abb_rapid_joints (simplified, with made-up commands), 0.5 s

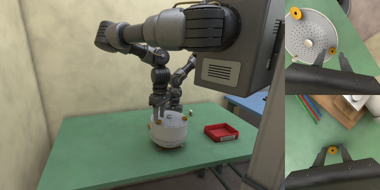R joints 70 11 -124 73 -49 -9 -141, 486 -147 14, 0 0 -100, 90 43 0, 42. L joints 88 14 -119 130 -68 -20 -146, 335 138 198, 0 0 -100, -20 98 0, 42. Torso joints 915. Base. Camera -210 676 596, 73 -58 -35, -62 -78 0
T_ROB_R: MoveAbsJ [69.8,11.2,-123.8,73.5,-48.8,-9.2,-140.8], v10, fine, tool0;
T_ROB_R: g_MoveTo 42.2;
T_ROB_L: MoveAbsJ [88.0,13.9,-119.1,130.2,-68.0,-20.1,-145.6], v10, fine, tool0;
T_ROB_L: g_MoveTo 41.9;
Set_torso [915.2];
Set_base [0.0,0.0,0.0];

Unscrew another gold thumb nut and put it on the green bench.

T_ROB_R: MoveAbsJ [69.8,11.1,-123.8,73.4,-48.7,-9.1,-140.8], v10, fine, tool0;
T_ROB_R: g_MoveTo 42.1;
T_ROB_L: MoveAbsJ [85.9,14.0,-119.8,128.4,-67.5,-21.8,-147.3], v20, fine, tool0;
Set_base [0.1,0.0,0.0];
